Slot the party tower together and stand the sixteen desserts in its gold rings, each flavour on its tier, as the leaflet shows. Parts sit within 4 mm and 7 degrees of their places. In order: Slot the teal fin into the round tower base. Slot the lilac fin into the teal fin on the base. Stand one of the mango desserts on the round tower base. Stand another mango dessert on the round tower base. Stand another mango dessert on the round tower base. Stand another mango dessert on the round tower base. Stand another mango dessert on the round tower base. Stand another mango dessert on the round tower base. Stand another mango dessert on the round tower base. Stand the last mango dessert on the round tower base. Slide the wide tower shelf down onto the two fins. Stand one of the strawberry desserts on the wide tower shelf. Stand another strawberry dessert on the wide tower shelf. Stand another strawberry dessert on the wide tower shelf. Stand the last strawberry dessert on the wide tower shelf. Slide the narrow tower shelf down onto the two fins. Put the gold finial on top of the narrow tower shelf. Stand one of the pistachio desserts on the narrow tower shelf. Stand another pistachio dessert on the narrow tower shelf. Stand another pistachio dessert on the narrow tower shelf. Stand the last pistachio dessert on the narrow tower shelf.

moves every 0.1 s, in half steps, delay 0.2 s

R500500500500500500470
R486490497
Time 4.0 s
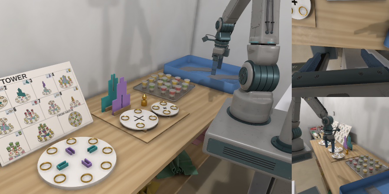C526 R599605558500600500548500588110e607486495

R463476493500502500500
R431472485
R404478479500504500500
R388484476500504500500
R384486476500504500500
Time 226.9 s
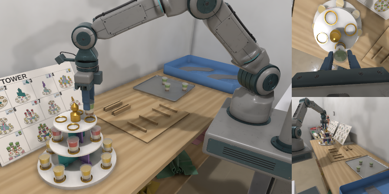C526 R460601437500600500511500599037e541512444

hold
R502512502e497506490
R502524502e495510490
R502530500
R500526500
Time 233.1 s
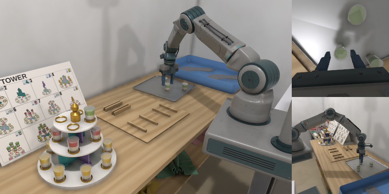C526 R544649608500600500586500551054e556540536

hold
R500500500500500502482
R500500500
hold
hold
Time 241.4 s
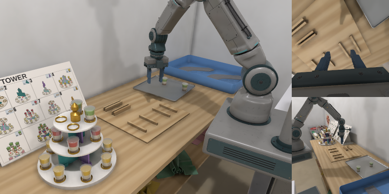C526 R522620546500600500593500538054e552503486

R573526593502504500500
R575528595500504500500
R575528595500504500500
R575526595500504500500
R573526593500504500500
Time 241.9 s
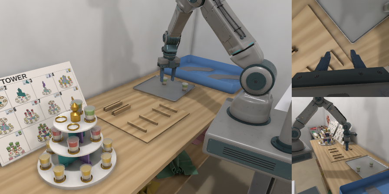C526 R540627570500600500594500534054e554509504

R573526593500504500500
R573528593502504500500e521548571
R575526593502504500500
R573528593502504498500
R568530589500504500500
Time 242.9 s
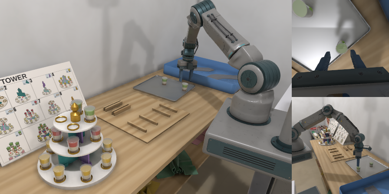C526 R571642611500600499596500528054e567532539

hold
hold
R500518500
R500534502
R500542502
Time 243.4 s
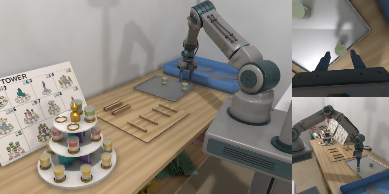C526 R571643612500600500596500528054e567534540

R500534502
R500522498
hold
R500500500
R500498500500500500482
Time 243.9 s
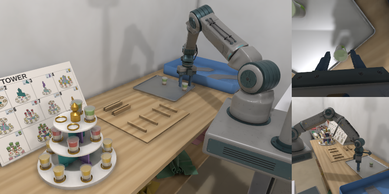C526 R571651612500600500596500528054e567538542

hold
hold
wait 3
R498472496500500500495
R493444488
R477430461500502500495
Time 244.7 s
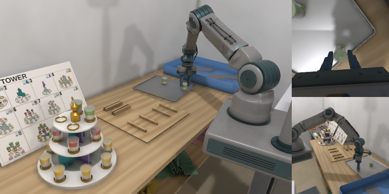C526 R571651612500600500596500528038e567538542

R459440429500502500504e468434438
R443454408500502500500
R441464402
R443470400498502500500
R441470402498502500500
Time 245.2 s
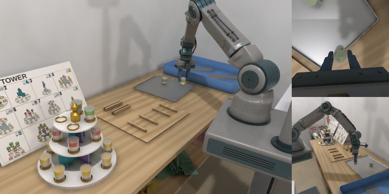C526 R564637600500600501596500527037e562524530

R439470400
R439470400500502500500
R441470402
R441470402498502500500
R441470400
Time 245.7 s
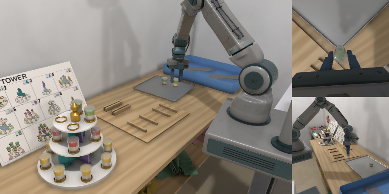C526 R550630575500600501597500525037e557511511

R441470400498502500500e490468416
R441470400500502500500
R439470400
R439470402500502500500
R441470402
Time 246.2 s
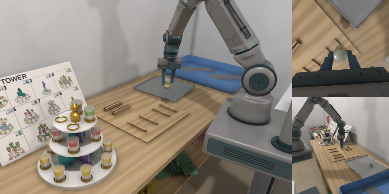C526 R535622550500600500597500524037e555502490

R441470402
R441470400500502500500
R441470400
R441470400
R439470400498502500500
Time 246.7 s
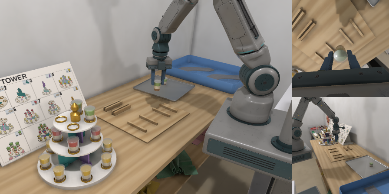C526 R521615525500600501597500522037e558496472

R439472400
R439472400
R441470400e504502448
R441470402500502500500
R441470402
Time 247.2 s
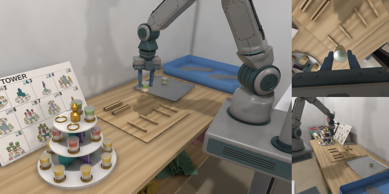C526 R506608500500600500598500521037e561494459

R439472402
R439470402
R439470400
R437470402500502502500
R437470402
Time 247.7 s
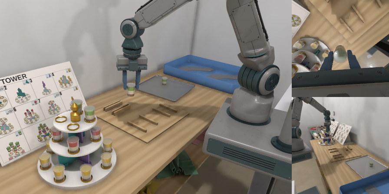C526 R491600475501600500598499520037e561496447

R437470404
R435470404
R433472404498502500500e467538458
R431472407
R428472411500502500500
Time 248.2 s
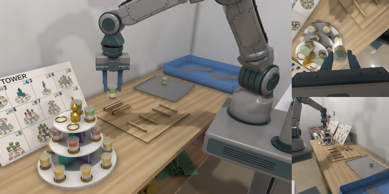C526 R476592451500600500598500519037e556501438

R420476419500502502500
R415488430500504502500
R426530445
R443568460
R467580480498502500500
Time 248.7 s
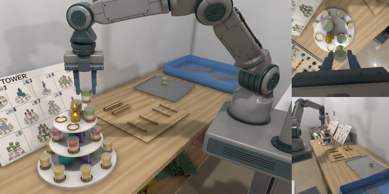C526 R457586429500600500599500517037e544516431

R485566493
R498538500
R500514502500500502500
hold
R500498502
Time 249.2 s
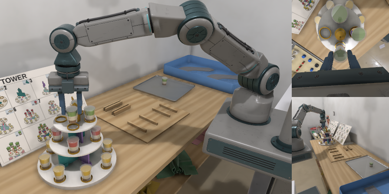C526 R449601424501600500599499515037e535528429

hold
R502504500
R504516498
R504524498
R502528498
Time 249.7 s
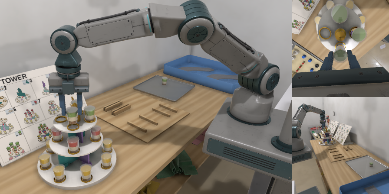C526 R449602424500600500599500515037e535527429

R500522500
hold
hold
hold
R500500500500500500511
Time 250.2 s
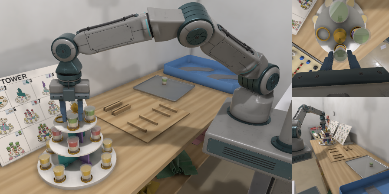C526 R449607423500600500599500515037e535529428

hold
hold
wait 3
R502468502
R505436508502498500500
R514416531e523460510
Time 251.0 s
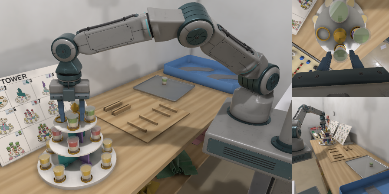C526 R449607423500600500599500515048e535529428

R526426560502496500500e533450516
R538454590502496500500
R546484607504496502506
R550510613504496500500
R550522611502496500500
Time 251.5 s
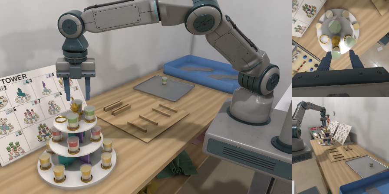C526 R453592434499600501598500518048e541519431

R550526609502496500500
R550526611
R550526611504496500500
R548526611
R548526611504496500500
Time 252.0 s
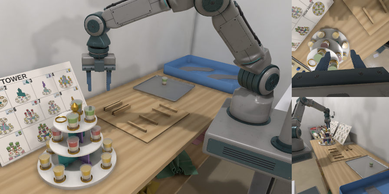C526 R466596461499600503598501521054e547508441

R550526611e505488538
R550526611502496500500e501492538
R548526609502496500500
R548526609504496502500
R550528609
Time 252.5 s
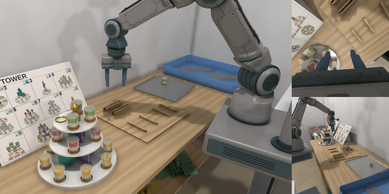C526 R478603489498600505597500524054e548504451

R552526609502496500500
R550526609502496500500
R550528611502496500500
R550528611504496500500
R550528609
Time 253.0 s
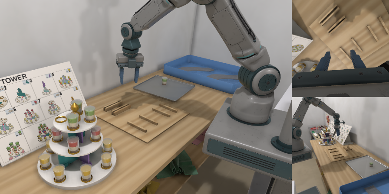C526 R490610516497600507596501527054e548503464

R548526609502496502500
R550526609502496502500e492518565
R550526611
R550526609504498500500
R550526609504496500500
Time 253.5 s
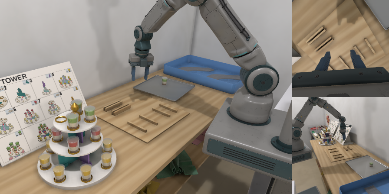C526 R502617544496600509595501530054e546507481

R550526609
R550526609502496502500
R550528609502496502500
R550526611504496502500
R548526609504496500500
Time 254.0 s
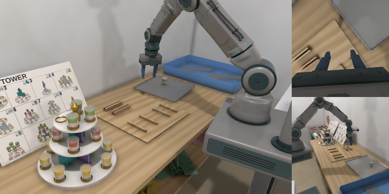C526 R514623571496599511594500533054e546514500

R548526609
R550528609502496500500
R550528609502496502500e525556576
R550528607504496502500e525562574
R548526607504496502500
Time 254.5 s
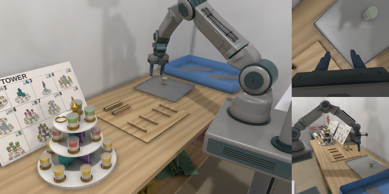C526 R526630598495599513593500536054e550525520

R548528607
R547530603502496502500
R538536582
R524538554504498500500
R510526525504498500500
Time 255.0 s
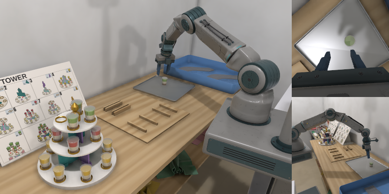C526 R538637625494599514592500539054e559542539

hold
R500498502
hold
hold
R502518500
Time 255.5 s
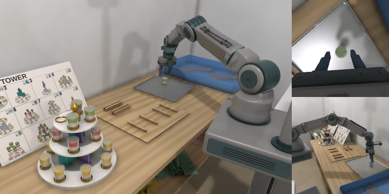C526 R541642633493598516592500540054e562550544

R502536502
R502546502
R500536502500502502500
R500520500
R500508500
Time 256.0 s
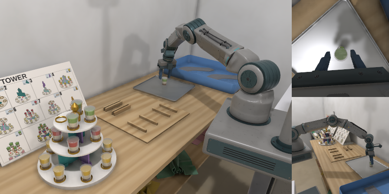C526 R541648633493599516592500540054e562554545

hold
R500500500500500500482
hold
hold
hold
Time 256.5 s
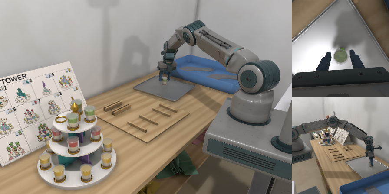C526 R541651633493598516592500539038e562556546

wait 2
R496470496500498500495
R491442487500494500500
R471430460500492500495
R453448429500490500504
R438462410500488498500e453426435
R435472402500488498500e455434433
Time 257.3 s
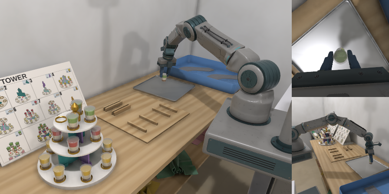C526 R539642630492598516591500542037e561548543

R435476402498490500500e459442433
R433478402498490500500e465446434
R433478402498490500500
R433478402500488500500
R435478402500488500500
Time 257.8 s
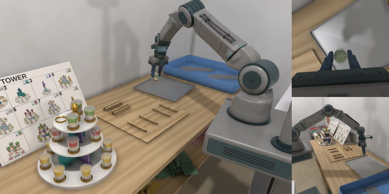C526 R523635607491598515586500551037e551531526

R433478402500488500500
R431478403500490500500
R433478402500490500500
R433478402498490500500
R433476402498490500500
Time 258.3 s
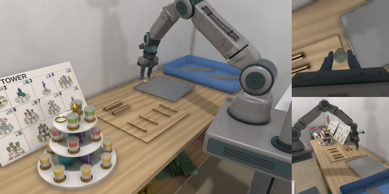C526 R506629582489598514581500559037e545521510

R433478402500488500500
R433478402500488500500e481486431
R433478402500488500500
R433478402500490500500
R433478400500490500500
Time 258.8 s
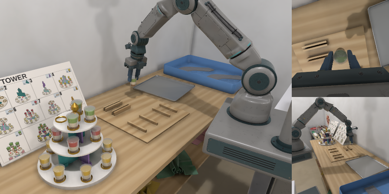C526 R490624557488598513575500567037e541515494

R433478402500490500500
R433478402500488500500
R433478402500488500500
R433478400498490500500
R433478402498492500500
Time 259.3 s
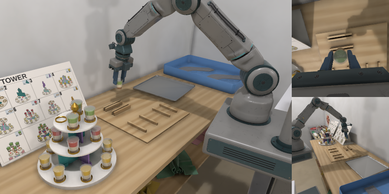C526 R473618533487598512568500573037e538513478

R435478402500492500500
R437478400500492500500
R437478398500492500500
R437478400500492500500e484522449
R439478398500492500500
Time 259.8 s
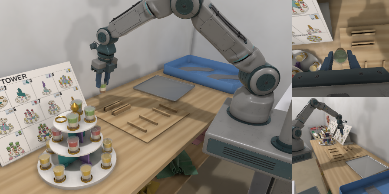C526 R457613508487599511562500578037e535516466

R441478396500492502500
R443478396500490502500
R445476396500488500500
R448476393500488500500
R452478393500486500500
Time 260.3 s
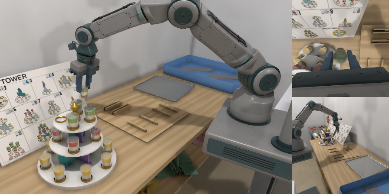C526 R442607482485598510557500582037e531521455

R462478388500484502500
R474478386500482500500
R496476384498482500500
R512482389498484500500
R520496412500488502500
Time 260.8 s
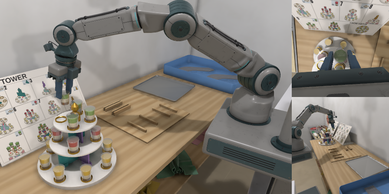C526 R432602455485598508546500589037e528530446

R516512437500490500500
R508516469
hold
hold
R500498500
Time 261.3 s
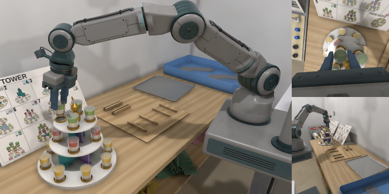C526 R435601435484598506536500593037e531528438

hold
R500504500
R502512502
R502520500
R502522500
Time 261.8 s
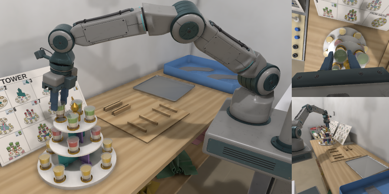C526 R435602435484598506536500593037e531528438

R500518500e499508490
hold
hold
hold
hold
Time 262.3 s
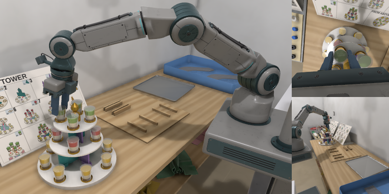C526 R435606435484599506537500593037e530530436

R500500500500500500511
hold
hold
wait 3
R502472500
R506442502
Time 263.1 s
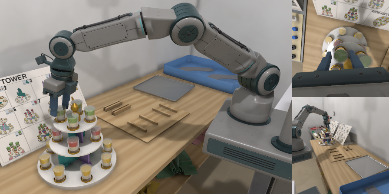C526 R435606435484598506536500593048e530530436

R524416504500500498500
R549414507498500494500
R573424509498500494500
R589438514498500494540
R601450517500500494540
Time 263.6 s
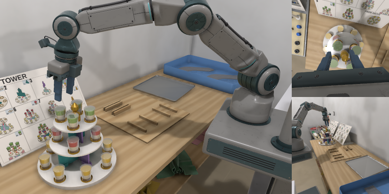C526 R441590436486599505536500593048e535522437

R603454517500500494540
R605458517498500494527
R599464517
R581482514498502496500
R559502508500502494500
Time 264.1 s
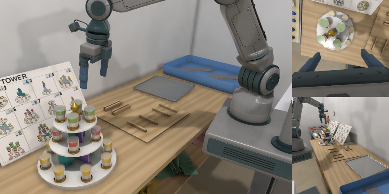C526 R466579439489599504536500593110e556501440

R530510504
hold
hold
hold
hold
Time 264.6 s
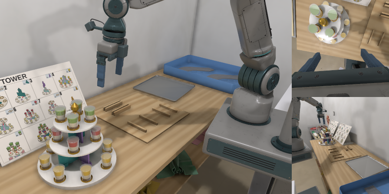C526 R477578441492600503537500593110e565494443

hold
hold
hold
hold
hold
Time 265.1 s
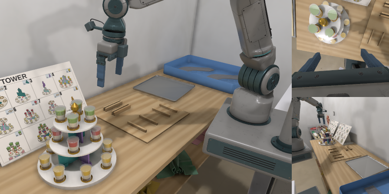C526 R477578441492600503537500593110e565494443

hold
hold
hold
hold
hold
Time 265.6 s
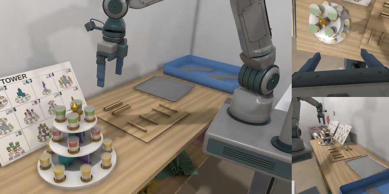C526 R477578441492600503537500593110e565494443

done
